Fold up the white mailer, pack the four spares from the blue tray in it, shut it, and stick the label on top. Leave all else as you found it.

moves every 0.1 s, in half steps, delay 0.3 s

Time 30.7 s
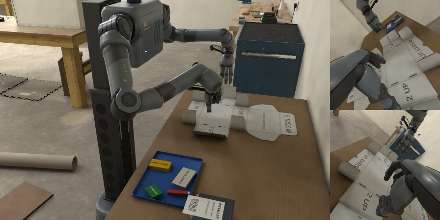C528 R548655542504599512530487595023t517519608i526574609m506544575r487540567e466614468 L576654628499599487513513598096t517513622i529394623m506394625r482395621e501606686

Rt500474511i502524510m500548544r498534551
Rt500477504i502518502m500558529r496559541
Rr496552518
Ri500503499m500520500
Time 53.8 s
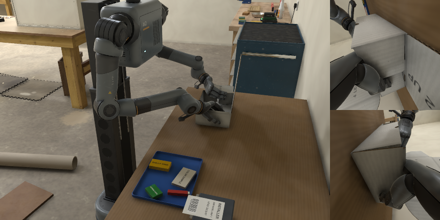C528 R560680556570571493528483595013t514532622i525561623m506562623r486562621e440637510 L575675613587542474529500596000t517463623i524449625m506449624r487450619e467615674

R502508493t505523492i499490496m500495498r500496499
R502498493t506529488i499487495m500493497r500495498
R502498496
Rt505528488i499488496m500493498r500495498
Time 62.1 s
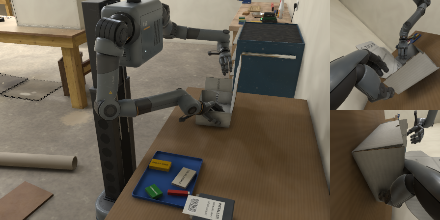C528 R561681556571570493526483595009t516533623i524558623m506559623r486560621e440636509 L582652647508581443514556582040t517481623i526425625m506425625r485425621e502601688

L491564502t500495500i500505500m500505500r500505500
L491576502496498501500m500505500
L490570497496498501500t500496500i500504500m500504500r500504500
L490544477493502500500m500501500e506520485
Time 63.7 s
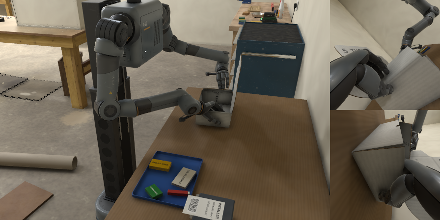C528 R561681556571571493527483595009t516533623i524558623m506559623r486560621e440636509 L573665616501569428516571568028t516475624i526431625m506432625r485431621e500614679

L496526485542488466500t502497499
L497528487532488460500t502496499i500501500
L500530490520490457500t502495499
L500532493509490456500t501495499m500501499r500502500
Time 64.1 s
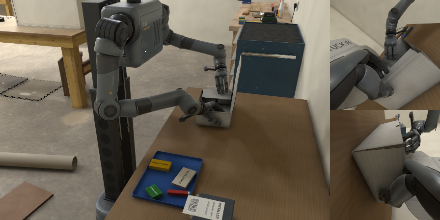C528 R561681556571570493526483595009t516533623i524558623m506559623r486560621e440636509 L572669614519589458521539590031t516478624i526430625m506432625r485431621e494606686

L501532494503492458500t501492499i500503499m500502499r501506500e447516487
L501532494498494461500t501487498i500506499m500503499e449524479
L502528496493494465500t502481496i499508498m500504499e450530471
L500520497494496479500t503480496
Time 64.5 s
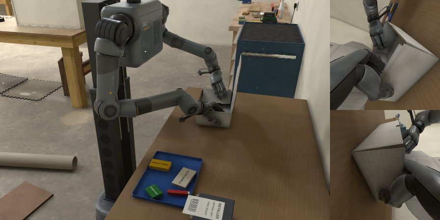C528 R561681556571571493526483595009t516533623i524558623m506559623r486560621e440636509 L572673613546584471522520595033t516480624i526429625m506432625r485431621e486606687

Lt505484497i500503499
Lt506488498i500501500
Lt506491499i500500501m500499501
L501510494t506489498i500501500m500499500
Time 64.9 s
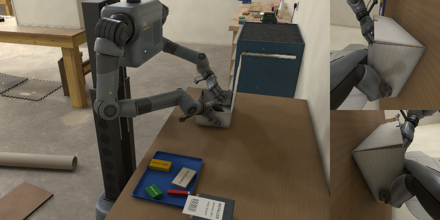C528 R561680556571570493526483595009t516533623i524558623m506559623r486560621e440636509 L573677613567569472522517596024t513476623i525435623m506436623r486437621e476610682

L503512498t506478494i499507498m500502499
L504514502t507466488i499514495m500506497
Lt507466488i499515495m500506498
Lt508468488i499516495m500508498r500502500
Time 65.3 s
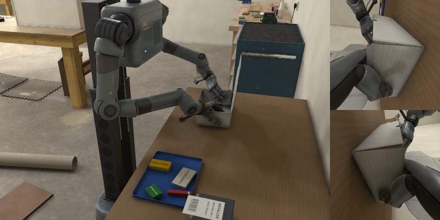C528 R561680556571570493526483595009t516533623i524558623m506559623r486560621e440636509 L573677613567569472522517596026t514477623i525434624m506436624r486437621e476610682

Lt509470489
hold
Lm500507497
hold
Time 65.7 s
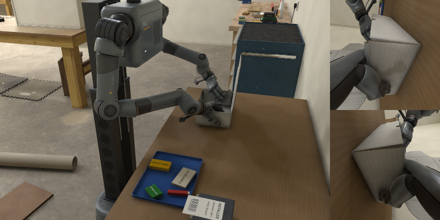C528 R561681556571570493527483595009t516532623i524558623m506559623r486560621e440636509 L574678614567569472522517596017t513470622i525436623m506438623r486437621e476610682

Lt510471488
hold
hold
L498516491
L499524488
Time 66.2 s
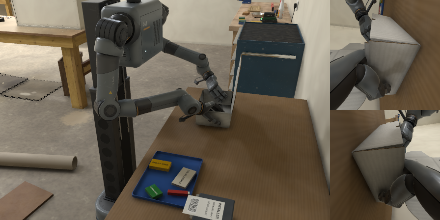C528 R561681556571570493527483595009t516532623i524558623m506559623r486560621e440636509 L574678614567569472522517596016t513470622i525437623m506439623r486439621e476610682

L499530488t507471489m500505498
L498536491m500505498
hold
hold
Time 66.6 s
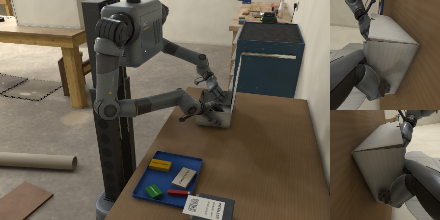C528 R561680555571570493526483595010t516532623i524558623m506559623r486559621e440636509 L574678614567569473522517596013t512469621i525440623m506440623r486439621e477611681

L498532491t510473490
hold
hold
L498532491
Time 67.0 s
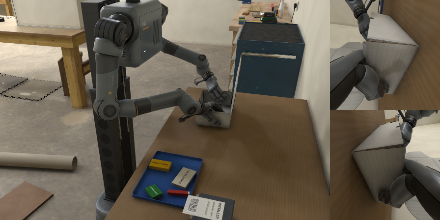C528 R561680555571570493526483595010t516532623i524558623m506559623r486559621e440636509 L574679614566570474521516597010t510468621i525442622m506441622r486439621e477611682

L498534491t509479494i500504499m500501500
Lt509484496i500501499m500499500
Lt509488498i500499500m500498501
Lt508490499i500497501m500498501
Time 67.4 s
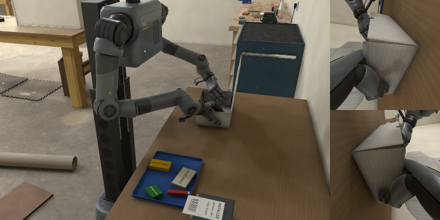C528 R561680555571570493526483595010t516532623i524558623m506559623r486559621e440636509 L574679614566571474520516597010t509468621i524443622m506441622r486439621e477611682

Lt508491499i500497501m500498501
Lt507491499i500497501m500498501
Lt507491498
Lt506491498i500498500
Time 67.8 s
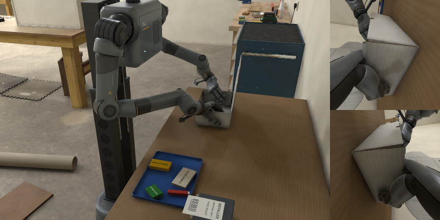C528 R561680555571570493527483595010t516532623i524558623m506559623r486559621e440636509 L574680613564572474521517596016t511472622i525440623m506439623r486439621e478611682

L502526499m500499500
Lt506491499i500499500
hold
L503514500t506483496i500504499m500502499
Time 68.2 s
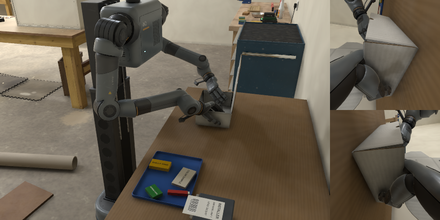C528 R561680555571570493527483595010t516532623i524558623m506559623r486559621e440636509 L573680613564572473521517596020t512475623i525438623m506438624r486439621e478611682

L502496503t506472491i499510497m500505498
L503488500t507466487i499513495m500507497
Li499511496
Lt505466486i499510497m500506498r500503500
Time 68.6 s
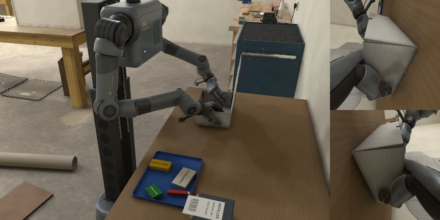C528 R561680555571570493527483595010t516532623i524558623m506559623r486559621e440636509 L574680613564572473522516596019t514474623i525438623m506438623r486439621e478611682

Lt504466486
Lm500505499
hold
hold
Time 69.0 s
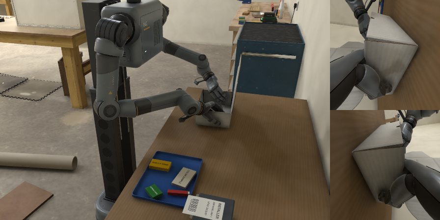C528 R561680555571570493527483595010t516532623i524558623m506559623r486559621e440636509 L574679614565571474521516596011t516471623i524444622m506442622r486439621e477610682

hold
L498508494t503466485r500501500
L500516493t502473489i500503499m500501499
L498522491t501479493i500499500m500499500
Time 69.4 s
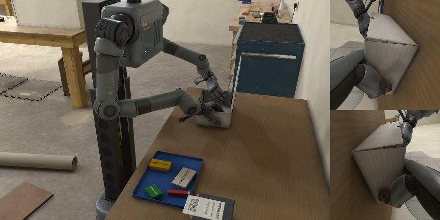C528 R561680555571570493526483595010t516532623i524558623m506559623r486559621e440636509 L574679614566571474520516597009t515470623i524445622m506443622r486441621e477610682

L497530492t500483495i500497501m500499501
L498532494t504485496i500498501
Lt504487497i500498501m500499501
Lt505488497
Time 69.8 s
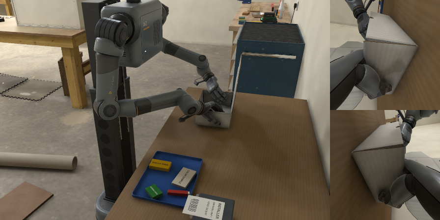C528 R560680555571570493526483595010t516531623i524558623m506559623r486559621e440636509 L574680613565571474520517597011t514471623i524444622m506443622r486441621e478611681

Lt504489497i500498500m500499500
Lt504489498m500499500
Lt504490498
Li500499501m500499500
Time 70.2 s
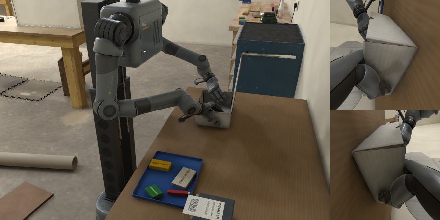C528 R560680555571570493527483595010t516531623i524558623m506559623r486559621e440636509 L574680613564573474521516596013t513472623i525442623m506442624r486442621e479611682

hold
Lt504490498
hold
L500520500t505484496i500503499m500502500
L501502502t506473491i499509496m500505498
L502492503t507465486i499513494m500507497
L502492499
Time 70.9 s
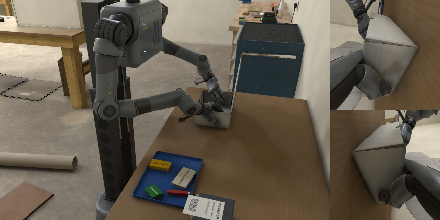C528 R560680555571570493527483595011t516531623i524558623m506559623r486559621e440636509 L574680613563573473521517596016t513473623i525440624m506440624r486442621e479611682

L500494497t506466485i499509497m500506498r500506498
Lt505466485
Lt505467486i500506498m500504499
Lt504470488i500503499m500502499
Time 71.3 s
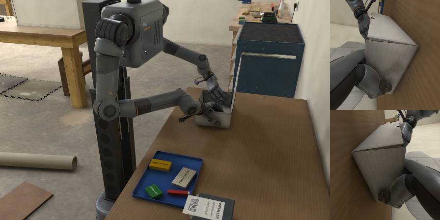C528 R561681555571570493527483595010t516531623i524558623m506559623r486559621e439636509 L574679614565572474521516596007t515469623i524447621m506444622r486442621e477611682

Lt503473490i500501500m500501500
Lt502476492i500499501m500500499r500503499
Lt502479493i500498501m500499500
Lt501481494i500498501
Lt501482494i500499500m500499501r500502499
L501504494t503483495i500499500
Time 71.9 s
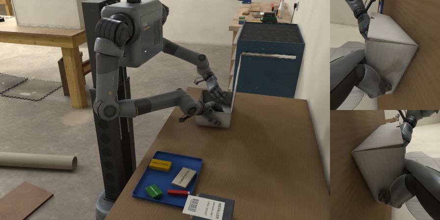C528 R561680555571570493526483595010t516531623i524558623m506559623r486559621e440636508 L574679614565571474521516597006t516469623i524448622m506446622r487444621e477610682

L500512493
L500518493
L498528494e503514490
L498532494
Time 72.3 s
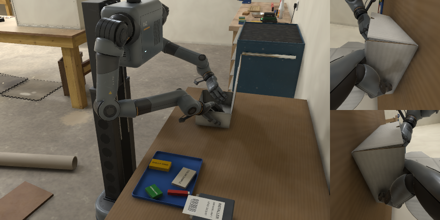C528 R561681555571570493526483595010t516531623i524558623m506559623r486559621e440636508 L574679614566571474521516596008t516470624i524447622m506444623r487443621e477611682

Lr500501500
L499530496
hold
L499528496t505483495
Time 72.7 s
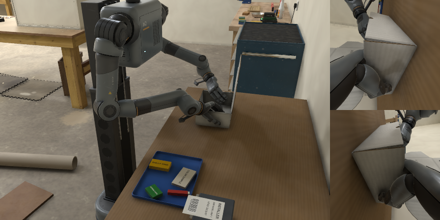C528 R561680555571570493526483595011t516531623i524558623m506559623r486559621e440636508 L574680613565571474521516596009t514471624i524446622m506444623r487444620e478611682

hold
hold
Rt502507499i500501501m500501501r500501500 L499516496t505484496i500498500m500499500r500500499
R501510504t501499500i501507501m500507501r499506500 L499506496t505494499i501491502m500492501r499492501
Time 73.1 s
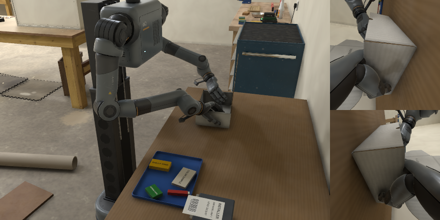C528 R561680555571570493526483595010t516531623i524558623m506559623r486559621e440637508 L574680613564572474520516597009t513471623i524446622m506444623r487444621e479611682

R501502504t501491500i501514501m500514501r499510500 L501498494t504506500i502482502m500486501r499487501
R501496502t501487500i501516500m500514500r499514500 L501492494t503511500i502481502m500486501r499484501
R500496500t501488500i501511500m500510500r499511500 L500492497t502510500i501488501m500488501r499488500
R499496498t500494500 L501496502t501507500r499492499
